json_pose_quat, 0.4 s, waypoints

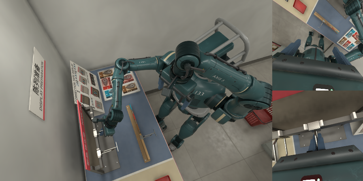R 637 -179 234, 51 -20 -84, -37 -93 0, 4. L 351 28 623, 0 0 -100, 0 -100 0, 110. Base. Camera 639 166 1106, -34 -43 -84, -77 64 -1
{"right": {"position": [0.637, -0.179, 0.234], "rotation": [0.052, 0.942, -0.179, 0.278], "gripper": 0.004}, "left": {"position": [0.351, 0.028, 0.623], "rotation": [0.001, 1.000, 0.000, 0.000], "gripper": 0.110}, "base": [0.000, 0.000, 0.000]}

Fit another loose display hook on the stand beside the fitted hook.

{"right": {"position": [0.638, -0.178, 0.233], "gripper": 0.042}}
